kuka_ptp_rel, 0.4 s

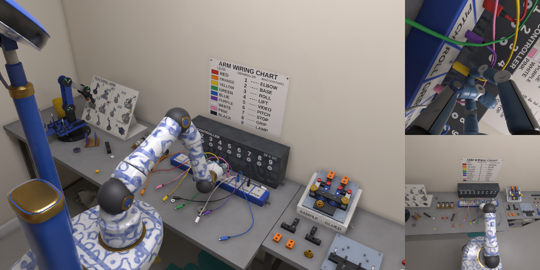R joints -4 61 -15 113 -29 -73 18, 664 24 888, 89 35 -29, 29 7 96, 14, tips 0 28 102, 8 -2 142, -8 -2 142. Torso joints 575. Base. Camera -372 -681 1841, 67 52 -53, 62 -79 1

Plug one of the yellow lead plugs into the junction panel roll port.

PTP_REL {A1 0.30, A2 1.27, A3 0.21, A4 -0.27, A5 0.23, A6 -0.85, A7 -0.51}
GRIP(14.4)
